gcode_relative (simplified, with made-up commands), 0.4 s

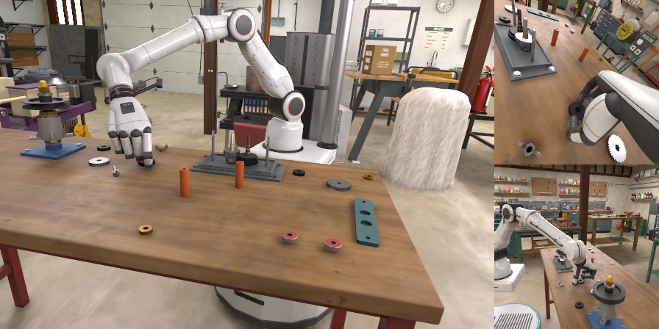R 622 -203 -1, -11 9 -99, 64 77 0, 22, tips 24 36 155, 24 95 156, 9 64 90, -15 60 80, -31 59 72. Base. Camera 1264 429 334, -84 -41 -35, -46 89 5

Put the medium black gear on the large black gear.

G91 G1 X-17.4 Y36.9 Z49.3 A0.0 B0.0 C0.0 S6.4
